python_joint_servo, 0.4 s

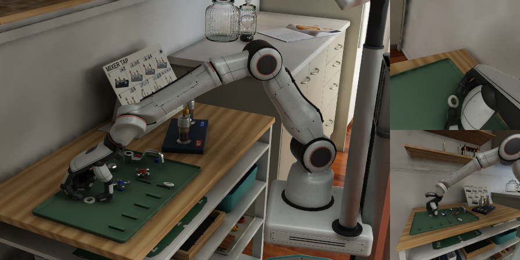R joints -24 26 93 -30 32 25, 708 276 3, 0 0 -100, 99 14 0, 23, tips 24 35 155, 24 98 156, 9 62 106, -14 57 94, -30 55 84. Torso joints 296. Base. Camera 106 1601 857, 19 -90 -40, -98 -21 1
arm.servo_j([-0.427, 0.454, 1.616, -0.522, 0.552, 0.437])
arm.gripper.move(0.023)
arm.move_thumb(0.024, 0.035, 0.155)
arm.move_index(0.024, 0.098, 0.156)
arm.move_middle(0.009, 0.062, 0.106)
arm.move_ring(-0.014, 0.057, 0.094)
arm.move_little(-0.030, 0.055, 0.084)
torso.move(0.296)
base.move(0.000, 0.000, 0.000)

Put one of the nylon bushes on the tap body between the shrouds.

arm.servo_j([-0.426, 0.458, 1.619, -0.527, 0.543, 0.447])
arm.gripper.move(0.016)
arm.move_thumb(0.024, 0.041, 0.155)
arm.move_index(0.024, 0.093, 0.157)
arm.move_little(-0.029, 0.055, 0.084)
